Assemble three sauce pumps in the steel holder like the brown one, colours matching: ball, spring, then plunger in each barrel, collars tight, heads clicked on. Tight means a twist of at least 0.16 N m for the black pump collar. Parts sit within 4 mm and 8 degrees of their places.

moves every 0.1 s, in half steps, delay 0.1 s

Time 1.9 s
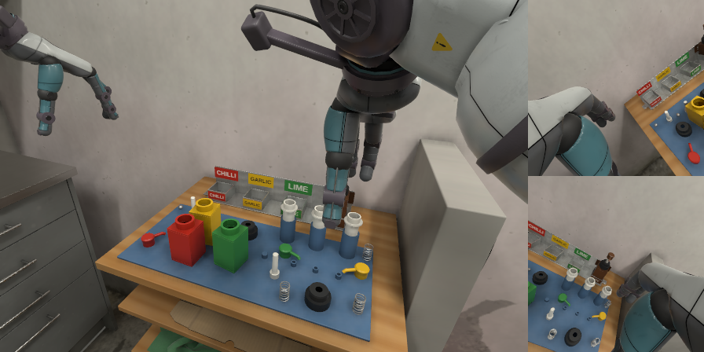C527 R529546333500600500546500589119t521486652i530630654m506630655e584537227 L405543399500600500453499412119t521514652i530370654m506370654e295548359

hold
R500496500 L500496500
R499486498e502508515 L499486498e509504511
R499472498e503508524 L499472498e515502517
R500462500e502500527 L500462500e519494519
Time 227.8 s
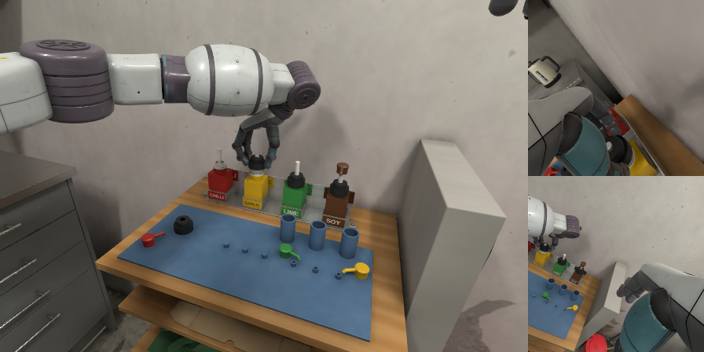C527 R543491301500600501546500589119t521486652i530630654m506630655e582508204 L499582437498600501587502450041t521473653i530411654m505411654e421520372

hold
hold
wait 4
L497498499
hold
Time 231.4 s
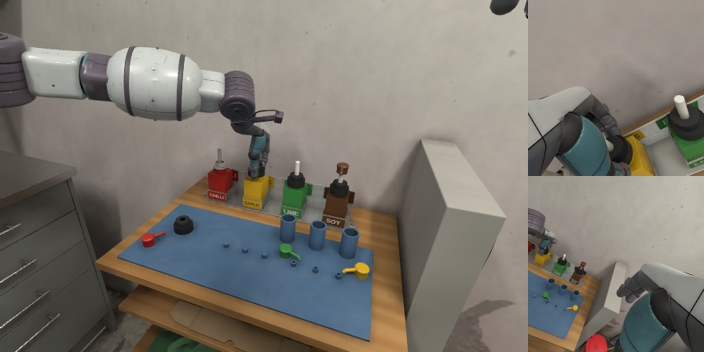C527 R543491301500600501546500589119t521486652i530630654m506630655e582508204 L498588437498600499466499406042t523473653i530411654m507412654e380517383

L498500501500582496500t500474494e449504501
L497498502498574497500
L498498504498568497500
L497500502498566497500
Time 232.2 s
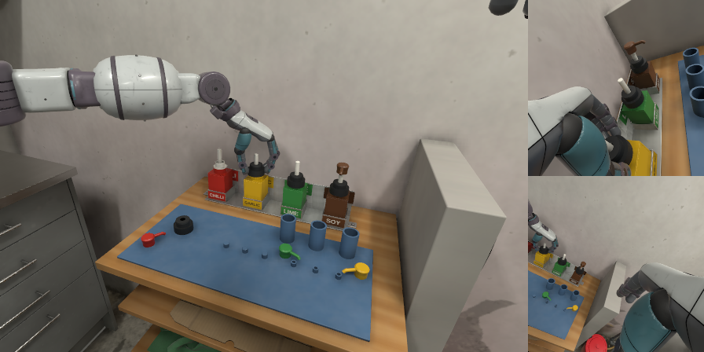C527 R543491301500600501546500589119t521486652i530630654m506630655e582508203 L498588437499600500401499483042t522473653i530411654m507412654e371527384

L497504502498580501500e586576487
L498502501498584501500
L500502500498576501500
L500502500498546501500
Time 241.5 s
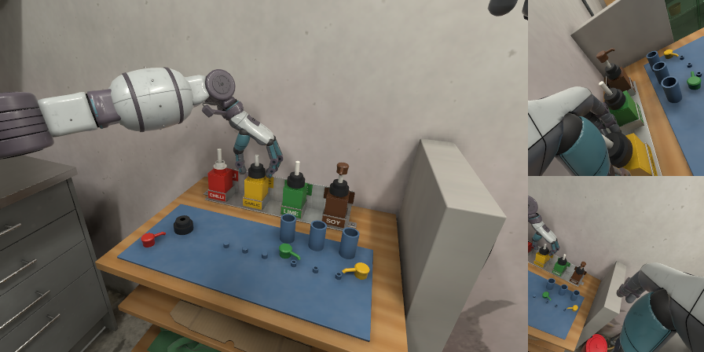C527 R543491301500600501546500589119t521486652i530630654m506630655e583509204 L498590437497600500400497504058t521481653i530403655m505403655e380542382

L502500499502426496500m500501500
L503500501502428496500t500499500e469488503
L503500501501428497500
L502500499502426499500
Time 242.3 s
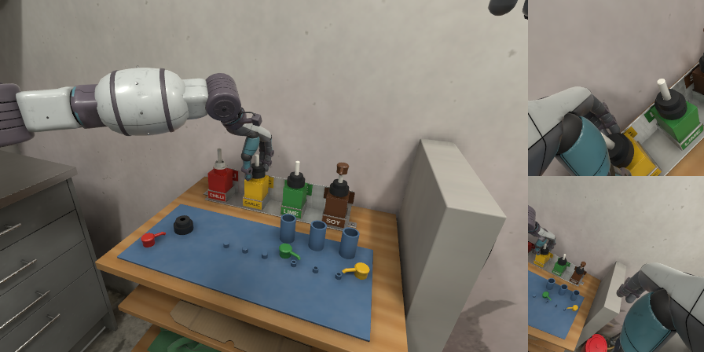C527 R543491301500600501546500589119t521486652i530630654m506630655e582509204 L498590437500600499452499412056t522480653i530404655m505404655e372538383

L503498501502404503500
L501502502502402503500e601496490
L502500503502402503500
L501500502502404503500
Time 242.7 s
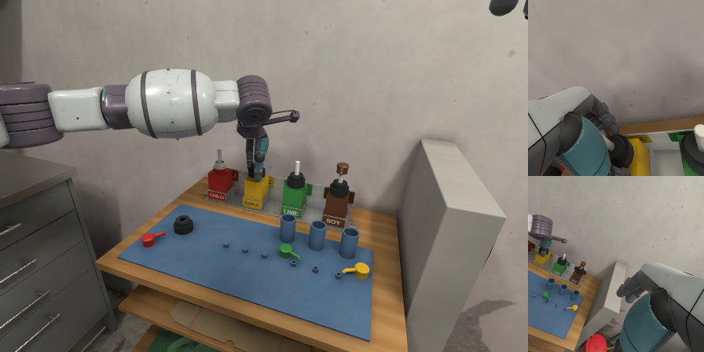C527 R543491301500600500546500589119t521486652i530630654m506630655e582508204 L498590438501600500519500402056t521480653i530404655m505404655e388537382

L502500499499404503500e619502469
L502502499500402504500e624482462
L500500500500410504500e614466461
L500498500500446504500
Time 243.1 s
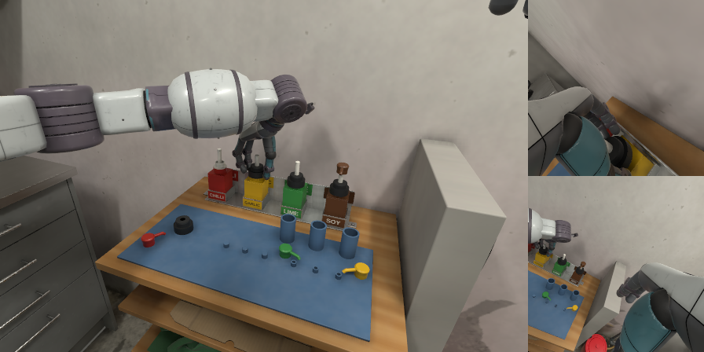C527 R543491301500600500546500589119t521486652i530630654m506630655e582508204 L498590438500600500578500437056t521480653i530404655m505404655e410536377

L500496500502480503500
hold
hold
hold
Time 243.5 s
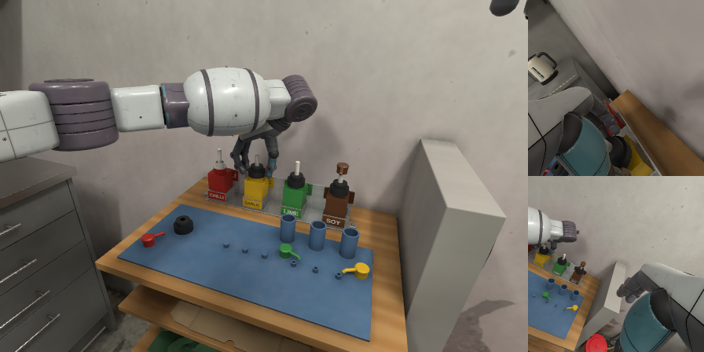C527 R543491301500600501546500589119t521486652i530630654m506630655e583509204 L498589438499600501587501450056t521480653i530404655m505404655e420533373

hold
hold
hold
L500498500
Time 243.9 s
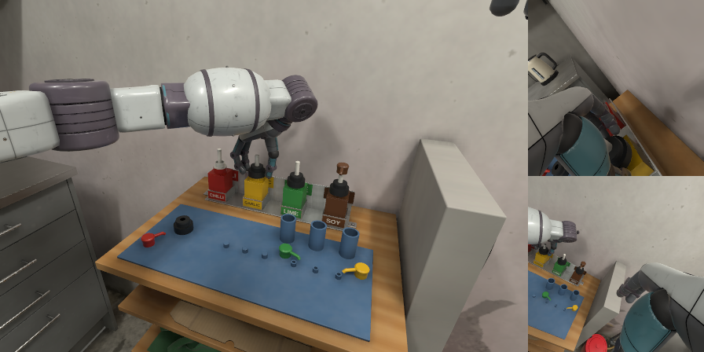C527 R543491301500600501546500589119t521486652i530630654m506630655e582509204 L498589438499600501587502450056t521480653i530404655m505404655e420533373

hold
hold
Li500501500m500501500
Lt500496500i500504500m500504500
Lt500495500i500505500m500505500
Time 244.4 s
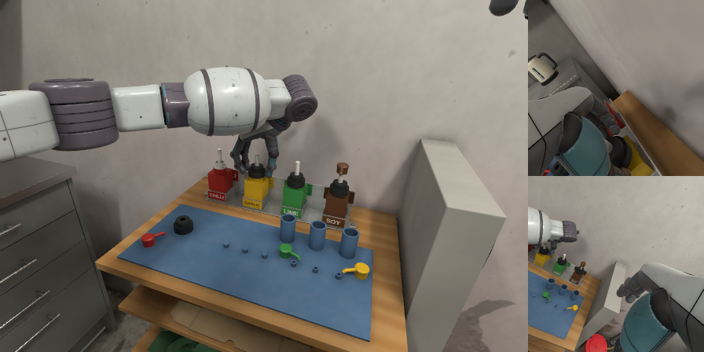C527 R543491301500600501546500589119t521486652i530630654m506630655e582509204 L498589438499600501587502450056t521480653i530404655m505405655e420533373

Li500505500m500505500
Lt500501500i500505500m500505500
Li500505500m500505500
Li500506500m500505500
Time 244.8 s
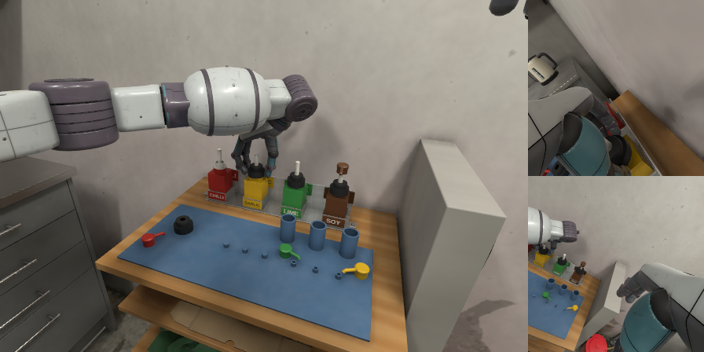C527 R543491301500600501546500589119t521486652i530630654m506630655e583509204 L498589438499600501587502450047t521478653i530410655m505411655e420533373

Li500506500m500506500
Lt500494499i500503499m500502499
Lt501483498i500508498m501503499
L502502499t502473495i500513496m501506497
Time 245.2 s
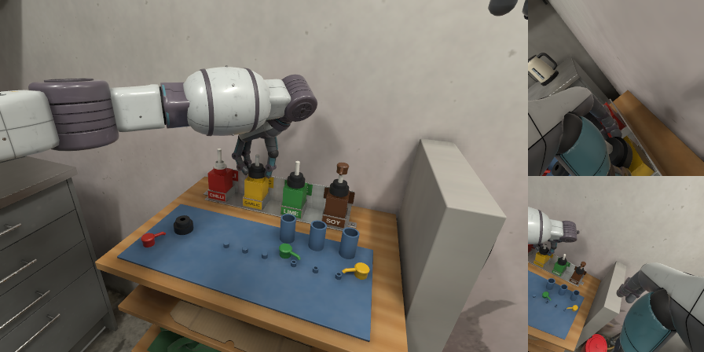C527 R543491301500600501546500589119t521486652i530630654m506630655e583509204 L498589438499600501587502450044t521479653i530414655m505414655e420533373

L502500499499524498500t502473494i500515496m501508497
L502500499497562499500t502473494i499518496m500511497
L498500501497588499500e395486539
L499500498499596498500i499518495
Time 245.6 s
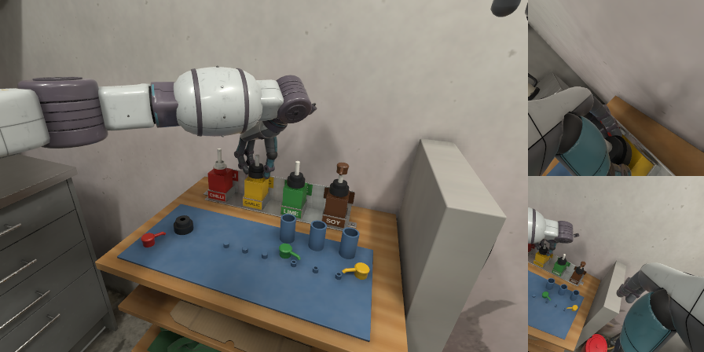C527 R544491301500600501546500589119t521486652i530630654m506630655e583509204 L499589438498600500569501428041t522475653i530414655m505414655e413533376

L498500497499596498500
L500500496498596497500e388494524
L501500497498598497500
L499500498498598497500e400502512
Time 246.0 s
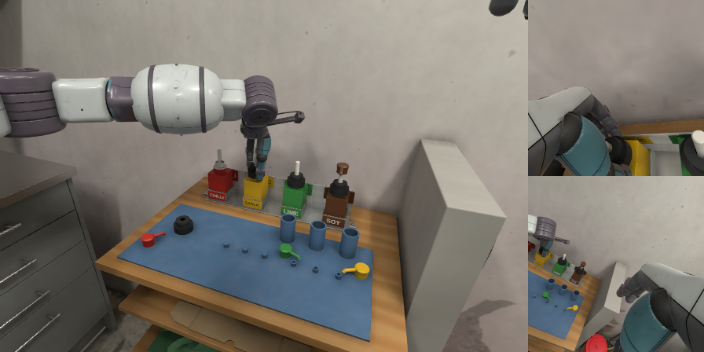C527 R543491301500600501546500589119t521486652i530630654m506630655e582509204 L499590437498600500507500400041t523476653i530415654m505415655e391531382

L498500497498596497500
L496500498498594497500e428506504
L497500499498588497500e444496501
L497500499496578498500t500473494
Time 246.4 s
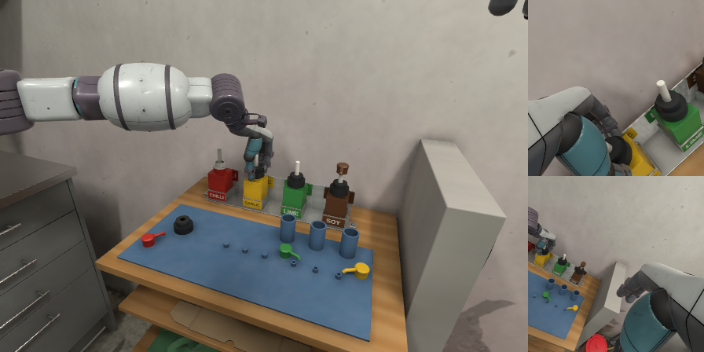C527 R543491301500600501546500589119t521486652i530630654m506630655e583509204 L499590437498600501441500419041t523476653i530415654m505415655e374531384

L497500499496572498500
L498500501496572498500
L498500501496572498500
L498500501497572499500e524526497
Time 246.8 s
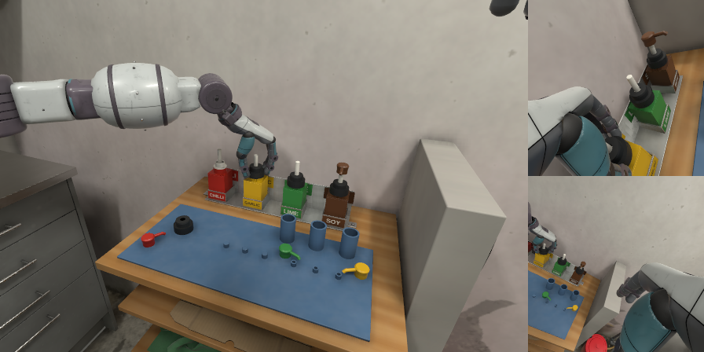C527 R543491301500600501546500589119t521486652i530630654m506630655e582508203 L499590436499600501408499460041t522476653i530415654m505415655e369533384

L498500501497572499500
L498500501497572499500
L498500501498578501500e585542490
L498502501498586501500
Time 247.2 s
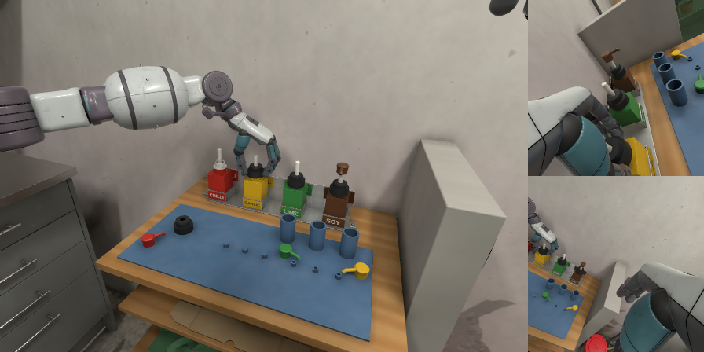C527 R543491301500600501546500589119t521486652i530630654m506630655e582508204 L498590436500600501401500512041t522476653i530415654m505415655e376539383

L502504499497574502500t499473494i500517496
L502500499499540503500
L500502500499512503500
hold
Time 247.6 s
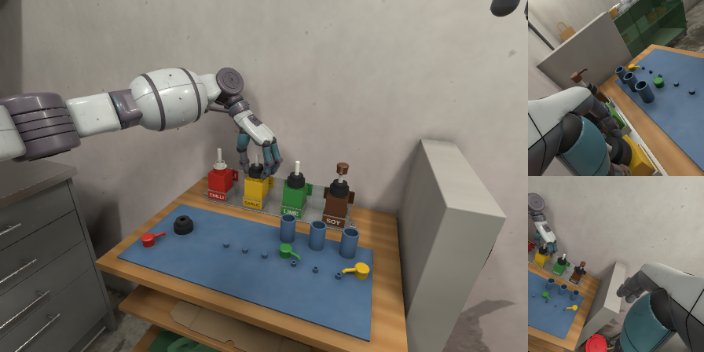C527 R544491301500600501546500589119t521486652i530630654m506630655e582508204 L499590436500600500414500551041t521476653i530415655m505414655e394542381

L498500501
hold
hold
hold
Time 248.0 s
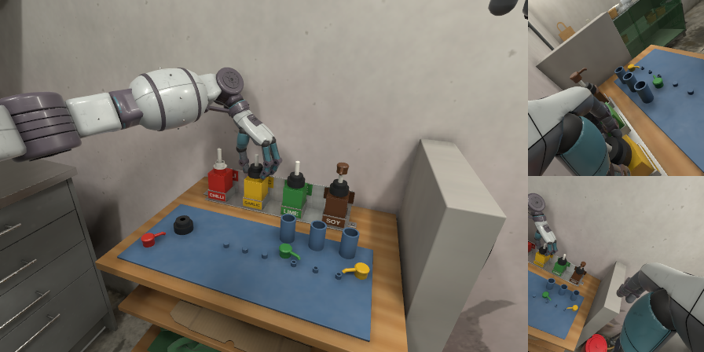C527 R543491301500600501546500589119t521486652i530630654m506630655e582509204 L498590436500600500414500551041t521476653i530415655m505414655e395542380

Lt500478495i499513496m501508497
L500502500501498502500t500492499i500505499m500503499
Lt500501500i500499500m500499500
hold
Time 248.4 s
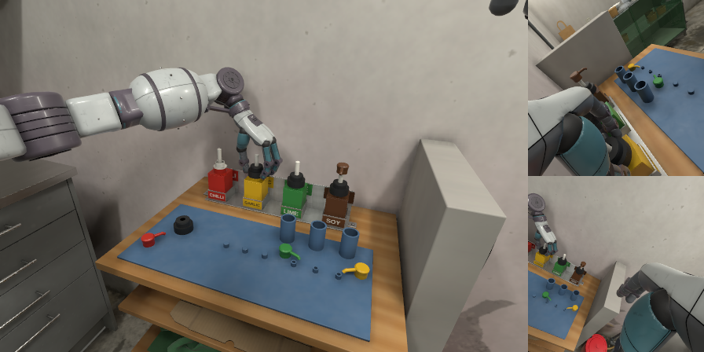C527 R543491301500600501546500589119t521486652i530630654m506630655e582509204 L498590436499600500413499550043t521477653i530415655m505414655e395542380

L498502501500498500500i500499500m500499500
L498500501500490500500t500500499i500499500m500499500
L499500503500460500500t500502500i500498500m500497500
L499500503500432500500t500505500i500492500m500492500e409508511
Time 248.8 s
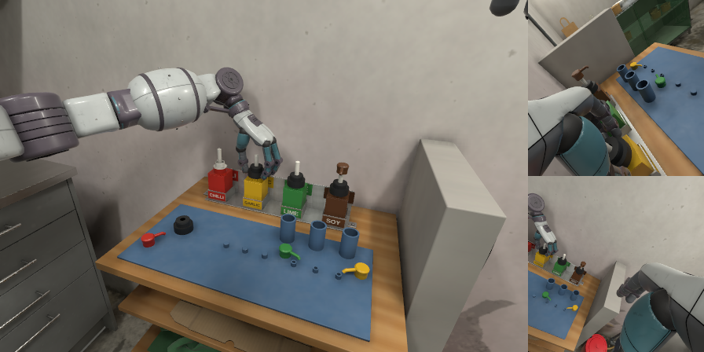C527 R543491301500600501546500589119t521486652i530630654m506630655e582509204 L499590436499600500411499545046t521479653i530412655m505412655e393542381

L497498499502420499500t500506500i499489499m500491499
L499496498502420496500t500502500i499492499m500494499
L502498499502422496500t501499500i500498500
L502498499501426497500t501497500m501500500
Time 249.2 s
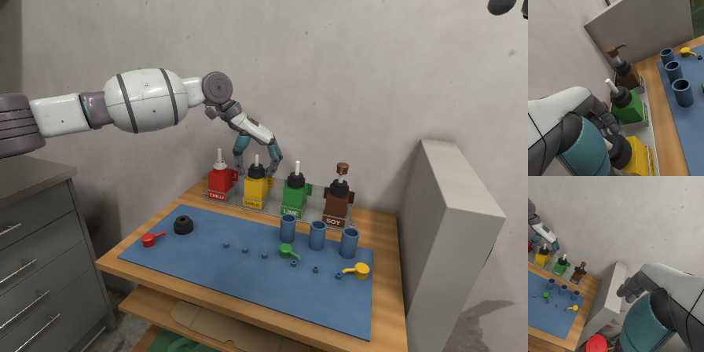C527 R543491301500600501546500589119t521486652i530630654m506630655e582509204 L498590436498600500401498489060t521483653i530402654m505404654e376543383

L504498500501426497500
L503500501502424499500i500501500
L501500502502424499500t500499500
L500498500502422499500
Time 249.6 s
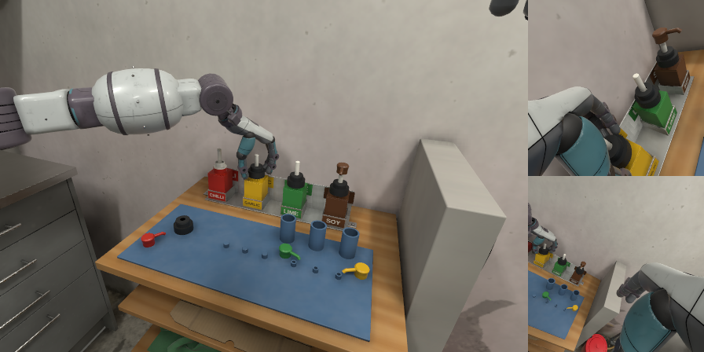C527 R543491301500600501546500589119t521486652i530630654m506630655e582509204 L498590437499600499420499439057t522481653i530404655m506404654e369540383

L502500499503416501500
L504500500503410501500
L504500502501404502500e575494496
L504500502501404502500
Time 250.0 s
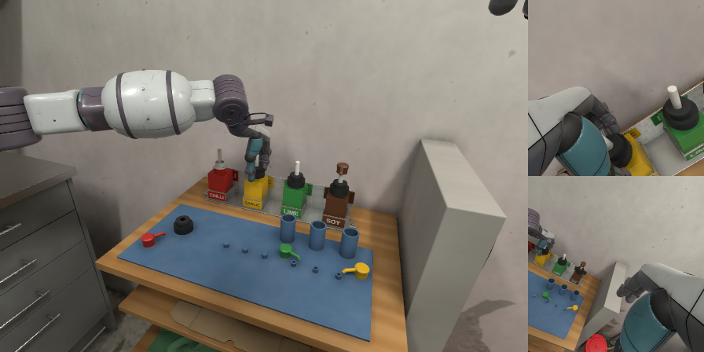C527 R543491301500600501546500589119t521486652i530630654m506630655e582508204 L499590437500600499470499404056t522480653i530404655m506404654e375539383

L501498502502404503500e603494489
L501500502502402503500
L501498502502402503500e616496476
L502502499500404504500
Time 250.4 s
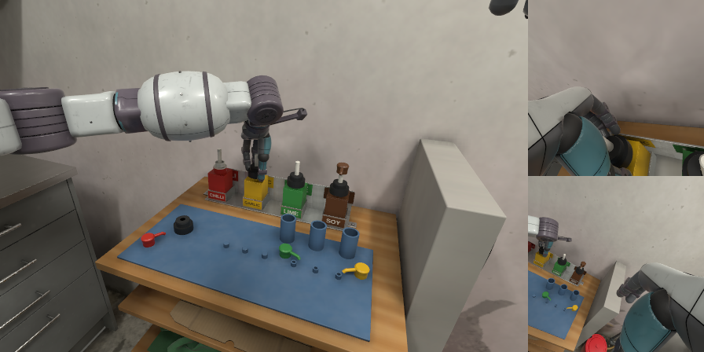C527 R543491301500600501546500589119t521486652i530630654m506630655e582508204 L499590438501600500539499408056t522480653i530404655m506404654e394539381

L502502499499404505500e623474463
L502502499500418504500e609458464
L500494500502454503500
L499494498502484503500
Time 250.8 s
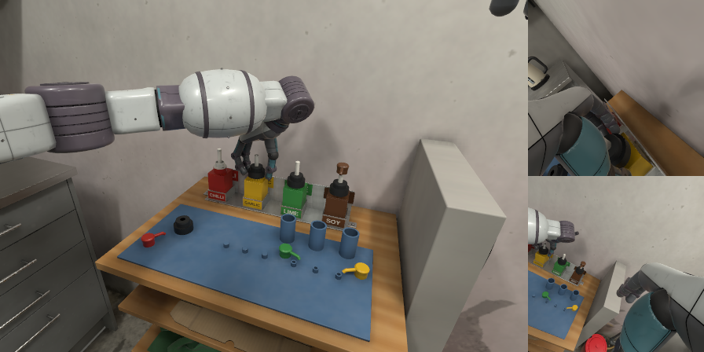C527 R544491301500600500546500589119t521486652i530630654m506630655e582508204 L499590438500600500585500448056t522480653i530404655m506404654e417535374

L496500500499498503500
hold
hold
L502500499
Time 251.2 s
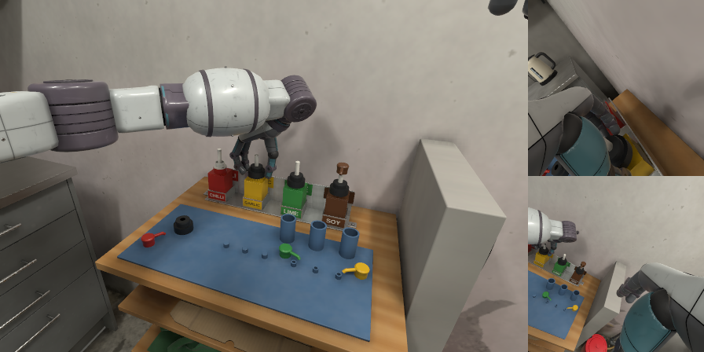C527 R543491301500600501546500589119t521486652i530630654m506630655e582508203 L498590438499600500586501450056t522480653i530404655m506404654e420534373

Li500501500m500501500
Lt500496500i500504500m500504500
Lt500495500i500505500m500505500
Li500505500m500505500
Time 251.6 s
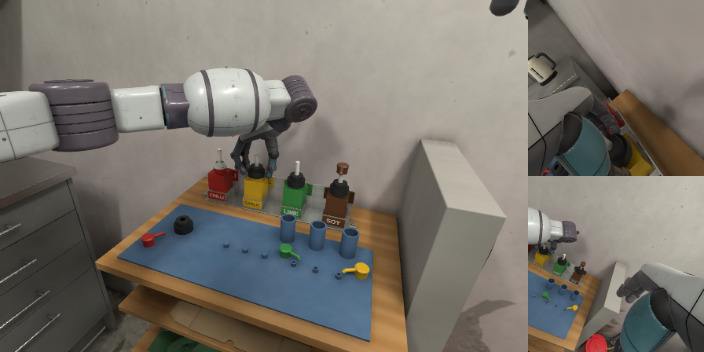C527 R543491301500600501546500589119t521486652i530630654m506630655e582508203 L498590438499600500586501449052t522479653i530406655m506406654e420534373

Lt500496500i500505500m500504500
Lt500501500i500505500m500504500
Li499500500m500504500
Li500499500m500505500
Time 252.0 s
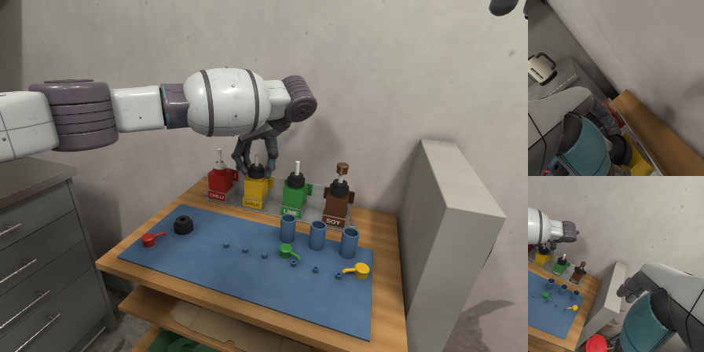C527 R543491301500600501546500589119t521486652i530630654m506630655e582508203 L498590438499600500586501450046t522477653i530411655m506411654e420534373

Li500499500m500505500
Lt500492499i500506499m500501499
Lt501481497i500513497m500504498
Lt502473494i500517496m500507497
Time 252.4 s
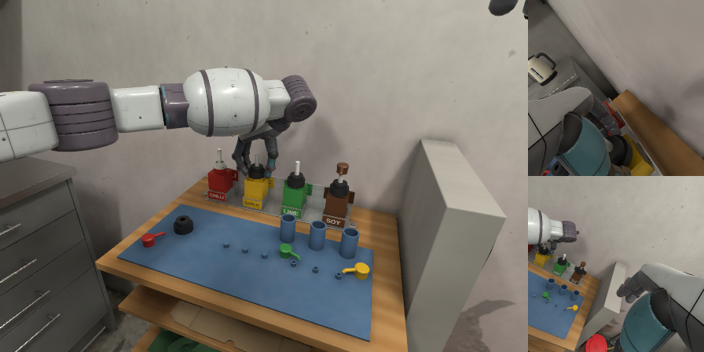C527 R543491301500600501546500589119t521486652i530630654m506630655e582508203 L498590438499600500586501449044t522477653i530412654m506413654e420534373

L500500500500502500500
L501498502500530500500t502474494i499517496m500509497
L501498502499568498500e418488534
L499498498499590498500
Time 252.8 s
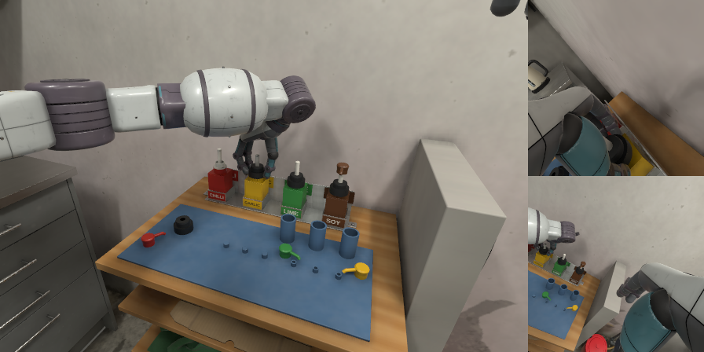C527 R544491301500600501546500589119t521486652i530630654m506630655e582508203 L499590438499600500578501437041t522474653i530412654m506413654e417534374

L496500498499596498500
L499500498499598498500e387490529
L499498498499598498500
L499498498499596498500e394496515
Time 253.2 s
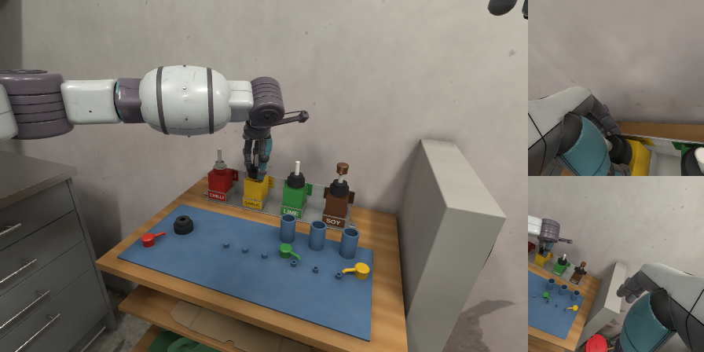C527 R543491301500600501546500589119t521486652i530630654m506630655e582509203 L499590437498600500520500402041t522475653i530413654m505414654e395531381

L499498498498596497500
L499498498498596497500e414506505
L497498499498596497500e428500504
L500496500498588497500e447496502
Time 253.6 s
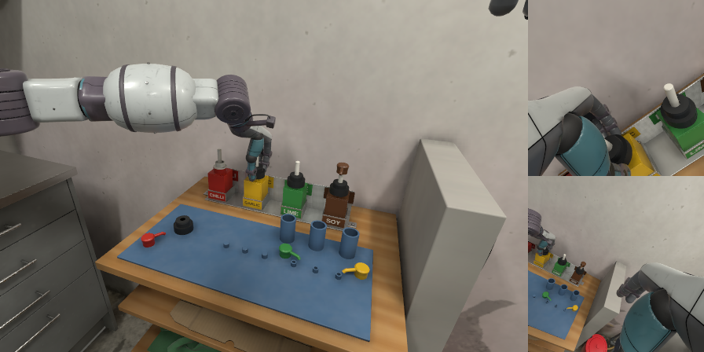C527 R543491301500600501546500589119t521486652i530630654m506630655e582508203 L499590437497600500452499412041t522475653i530412654m505414654e376531384

L500496500497578495500
L498498501498572497500
L498500501498572497500
L498498501496572498500e515524498
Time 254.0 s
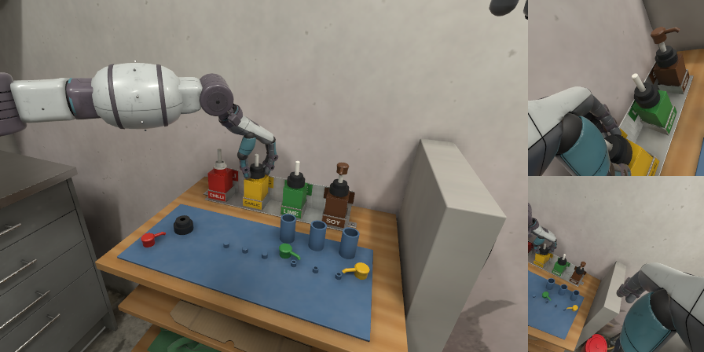C527 R543491301500600501546500589119t521486652i530630654m506630655e583509204 L499590437498600501413499451041t522475653i530413654m505414654e369533384

L500500500497572499500
L500498500499572498500
L500502500497574499500e566540493
L501500502498580501500t500475494m501508498e596538488
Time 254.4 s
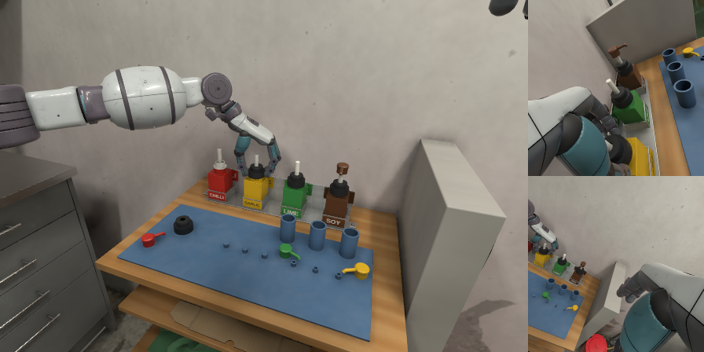C527 R543491301500600501546500589119t521486652i530630654m506630655e582508204 L498590436500600501400500502041t522475653i530413654m505414654e374538383

L502502499498586501500
L501502497498564501500
L502498496498530501500
hold
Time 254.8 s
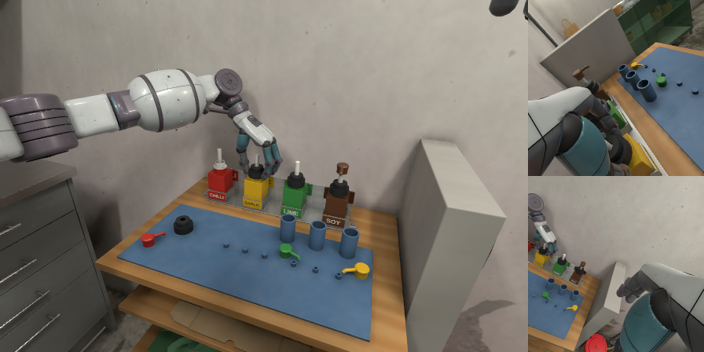C527 R544491301500600500546500589119t521486652i530630654m506630655e582508204 L499590437500600500413500549041t522475653i530413654m506413654e393543381

hold
L500498500
hold
Lt501483497i500511498m500506498
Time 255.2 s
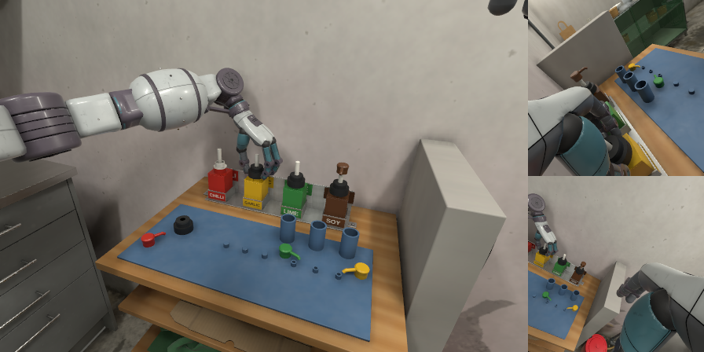C527 R543491301500600501546500589119t521486652i530630654m506630655e582509204 L498590436500600500413500550041t521475653i530413654m506413654e395542380

L500500500501500502500t500496500i500503500m500501500
Lt500501500i500499500m500499500
hold
L500500500500498500500t500500499i500499500m500499500
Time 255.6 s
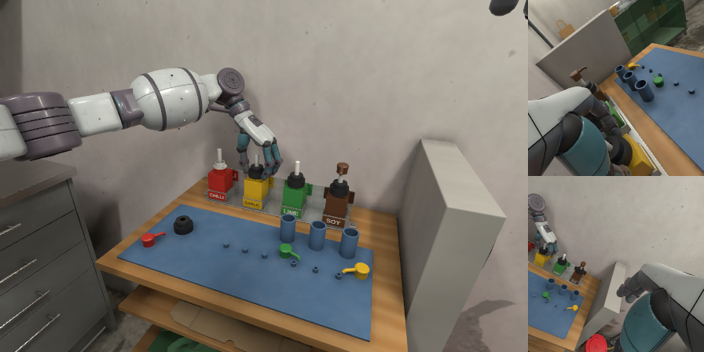C527 R543491301500600501546500589119t521486652i530630654m506630655e582509204 L499590436499600500413499550045t521477653i530411655m506412655e395542380

L500500500500496500500t500500499i500499500m500499500
L500500500500484500500t500503500i500496500m500496500
L500498500500454500500t500505501i500493500m500492500
L498498501502428499500t500505501e403506514
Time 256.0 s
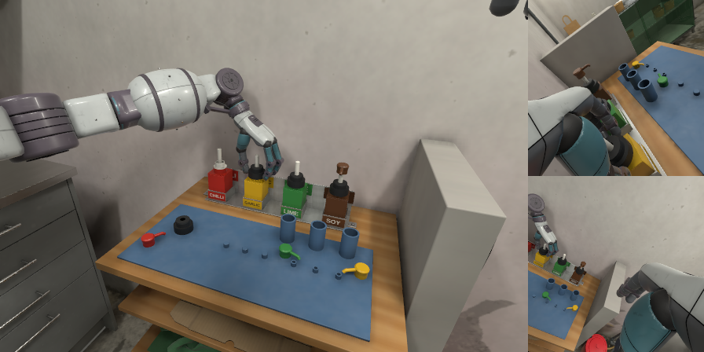C527 R543491301500600501546500589119t521486652i530630654m506630655e582509204 L499590436498600500409499542050t521479653i530408655m506409655e393542381

L498498501502420499500t500502500i500497500m500496500
L497496499501422497500t500499500
L502498499501424497500
L503500501502426496500
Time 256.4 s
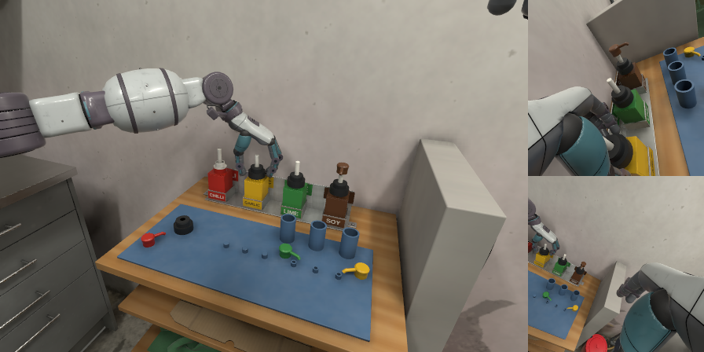C527 R543491301500600501546500589119t521486652i530630654m506630655e582509204 L498590437498600500401498487057t521481653i530404655m506404655e376542383

L502500499503426498500
L500500500502424499500
L501498502502424499500
L501500502502420499500
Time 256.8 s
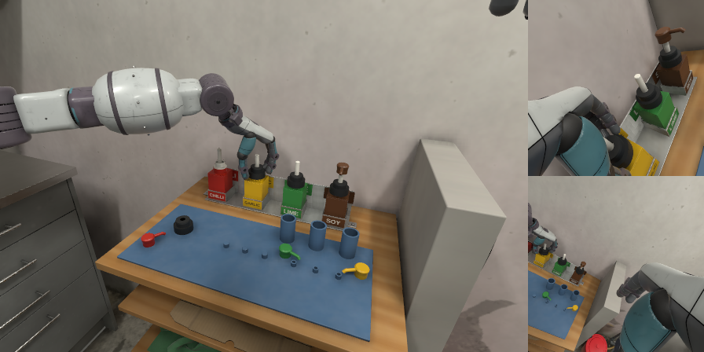C527 R543491301500600501546500589119t521486652i530630654m506630655e583509204 L499590437499600499422499437057t521481653i530404655m506404655e369539383

L503500501503414501500
L503500501503408501500
L503500501501406502500e577492495
L501500502502404503500
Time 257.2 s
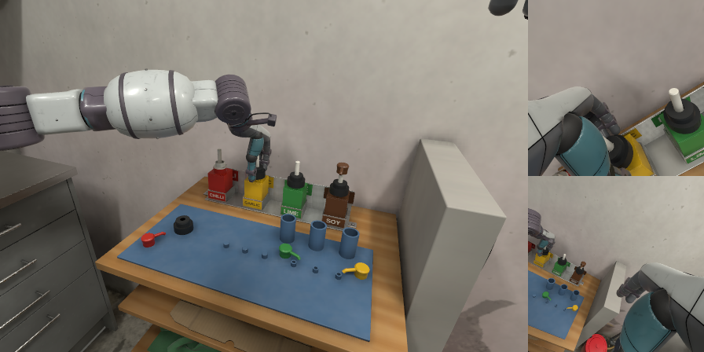C527 R543491301500600500546500589119t521486652i530630654m506630655e582509204 L499590437500600499474499403057t521481653i530404655m506404655e376539383

L502498503502404503500
L501502502502404503500e611500482
L499500503502404503500
L499498503500402504500e620496467
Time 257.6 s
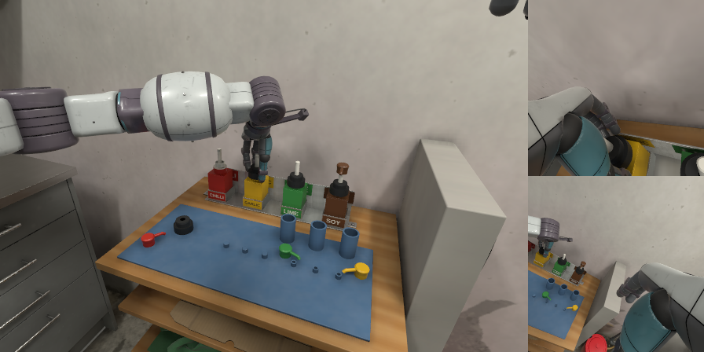C527 R543491301500600500546500589119t521486652i530630654m506630655e582508204 L499590437501600500541499409057t521481653i530404655m506404655e395539381

L500500500500402504500e626478461
L501500497500424504500e601466466
L501498497500462504500
hold
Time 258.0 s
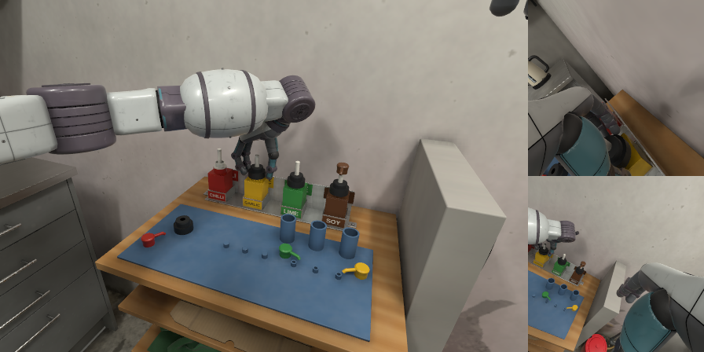C527 R544491301500600500546500589119t521486652i530630654m506630655e582508204 L499590438500600500585500448057t521481653i530404655m506404655e417535374

L497498502
hold
Lt500496500i500504500m500504500
Lt500495500i500505500m500505500
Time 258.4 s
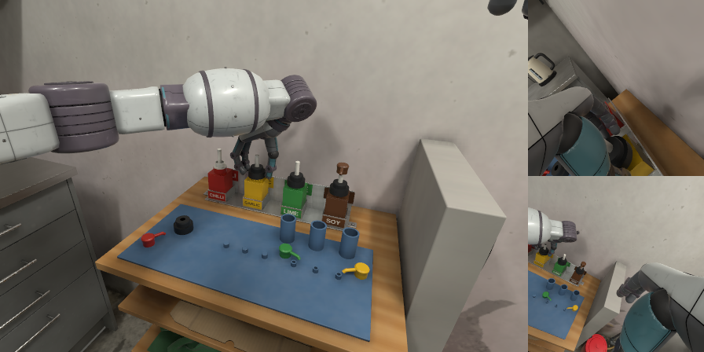C527 R543491301500600501546500589119t521486652i530630654m506630655e582509204 L498590438499600500586501449057t521481653i530404655m506404655e420534373

Lt500495500i500505500m500505500
Lt500495500i500505500m500505500
Lt500496500i500505500m500505500
Lt500501500i500505500m500505500
